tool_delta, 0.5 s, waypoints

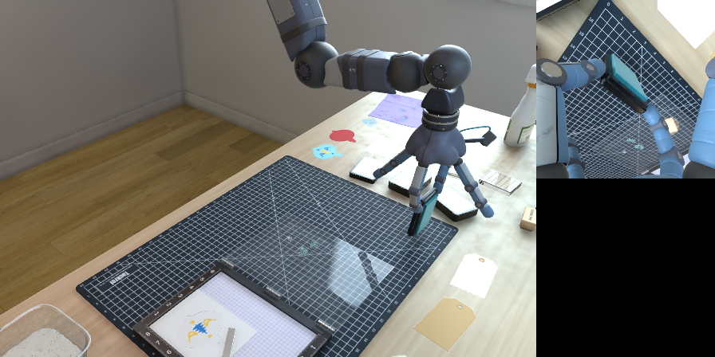R 309 528 733, 5 100 -5, -67 0 -74, 62, tips 0 -39 147, 110 0 133, 0 40 147, -110 0 133. Base. Camera 634, 0 56 83, 100 -1 0

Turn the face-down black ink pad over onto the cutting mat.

R497500508500552500484t500505499i497500503m500493498r503500503
